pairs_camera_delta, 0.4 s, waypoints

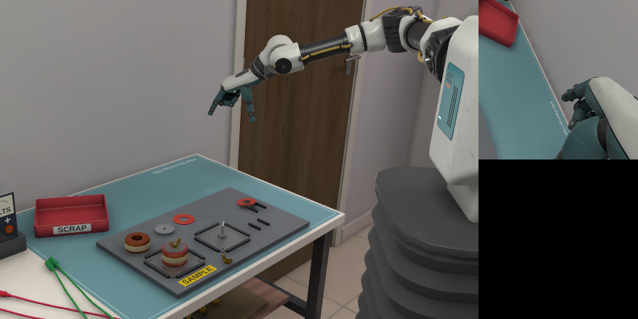R -22 -123 1573, -13 88 46, -99 -16 3, 72, tips 15 -12 123, 15 105 124, 6 44 75, -10 40 67, -21 39 60. Base. Camera 719, 5 -93 -38

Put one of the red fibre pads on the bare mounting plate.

position x=+10 y=+36 z=+24 rotation rx=+1.6 ry=-1.7 rz=-2.8 grip=-1 thumb thumb_x=+0 thumb_y=+0 thumb_z=+0 index index_x=+0 index_y=+0 index_z=+1 middle middle_x=+0 middle_y=+0 middle_z=+0 ring ring_x=+0 ring_y=+0 ring_z=+0 little little_x=+0 little_y=+0 little_z=+0 | base forward=+0 left=+0 turn_left=+0.0
